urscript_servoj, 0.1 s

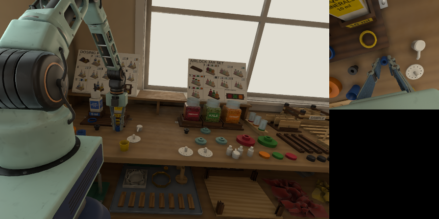R joints -4 45 -10 104 14 32 -15, 518 -33 887, 0 0 -100, 0 -100 0, 23. Torso joints 443. Base. Camera -260 -239 1289, 94 -4 -35, -2 -100 8
servoj([-0.0749, 0.7940, -0.1813, 1.8076, 0.2360, 0.5640, -0.2538])
rq_move(213)
set_torso([0.443])
set_base([0.000, 0.000, 0.0000])

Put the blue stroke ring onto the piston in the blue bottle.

servoj([-0.0777, 0.7818, -0.1847, 1.8073, 0.2329, 0.5764, -0.2507])
rq_move(255)
